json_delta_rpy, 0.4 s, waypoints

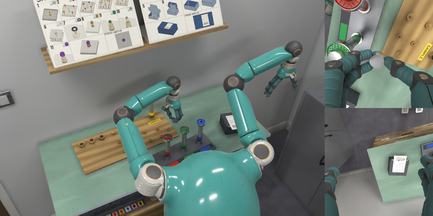R 341 -490 405, 0 0 -100, 0 100 0, 126, tips 0 -75 146, 12 74 147, -12 74 147. L 493 9 210, 0 0 -100, 85 52 0, 16, tips 0 16 145, 12 -18 146, -12 -17 146. Base. Camera -671 374 1376, 72 -19 -67, -26 -96 -1

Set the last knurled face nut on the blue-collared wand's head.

{"left": {"position": {"x": -22.2, "y": -91.0, "z": 18.9}, "rotation": {"roll": -0.1, "pitch": 0.0, "yaw": 33.0}, "grip": 0.02, "thumb": {"thumb_x": 0.0, "thumb_y": -14.0, "thumb_z": -5.7}, "index": {"index_x": 0.0, "index_y": 11.4, "index_z": -3.7}, "middle": {"middle_x": 0.0, "middle_y": 10.4, "middle_z": -3.5}}}
